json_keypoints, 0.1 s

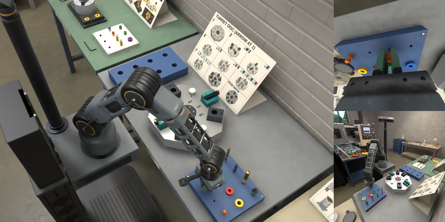R 321 -367 69, 0 -1 -100, 1 100 -1, 12. Base. Camera -91 -718 1153, 34 52 -78, 85 -52 2
{"arm": {"points": [320.6, -366.2, 188.7, 320.8, -382.9, 68.8, 321.0, -350.8, 68.6]}, "base": [0.0, 0.0, 0.000]}

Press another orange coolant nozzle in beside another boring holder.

{"arm": {"points": [324.1, -354.1, 229.4, 324.3, -364.8, 109.4, 324.5, -344.7, 109.3]}}
